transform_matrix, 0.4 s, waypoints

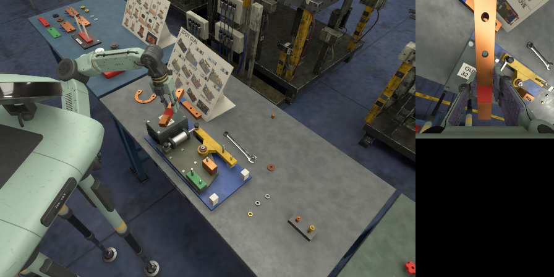R 566 -219 178, 0 -19 -98, -2 -98 18, 30. Base. Camera -184 -598 1005, 60 17 -79, 28 -96 0
matrix: 1.000 -0.020 0.005 0.566 -0.019 -0.983 -0.185 -0.219 0.008 0.185 -0.983 0.178; gripper: 0.030
base: 0.000 0.000 0.000

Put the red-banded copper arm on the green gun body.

matrix: 0.916 0.402 0.018 0.510 0.399 -0.903 -0.159 -0.349 -0.048 0.153 -0.987 0.185; gripper: 0.018
